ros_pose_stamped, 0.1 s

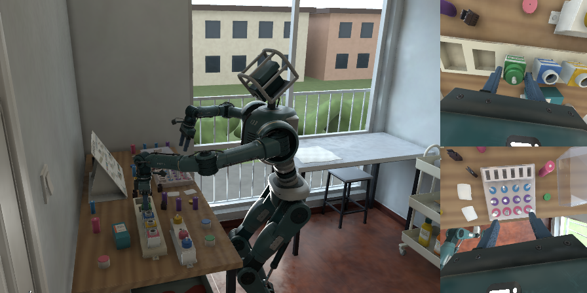R 444 -317 200, 26 -4 -96, 33 -94 13, 62. L 611 160 97, -1 0 -100, -9 100 0, 48. Base. Camera 431 1626 853, -9 -94 -32, -100 10 1
right_pose: {position: {x: 0.4442, y: -0.3174, z: 0.2003}, orientation: {x: 0.976, y: 0.172, z: 0.126, w: 0.043}}
right_gripper: {position: 0.0623}
left_pose: {position: {x: 0.6106, y: 0.1604, z: 0.0974}, orientation: {x: 0.043, y: -0.999, z: 0.002, w: 0.004}}
left_gripper: {position: 0.0479}
base: {forward: 0.0000, left: 0.0000, turn_left: 0.000}

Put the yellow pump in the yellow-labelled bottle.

right_pose: {position: {x: 0.4442, y: -0.3175, z: 0.2003}, orientation: {x: 0.976, y: 0.173, z: 0.126, w: 0.043}}
left_pose: {position: {x: 0.6107, y: 0.1604, z: 0.1024}, orientation: {x: 0.043, y: -0.999, z: 0.002, w: 0.004}}
base: {forward: 0.0000, left: 0.0001, turn_left: 0.000}
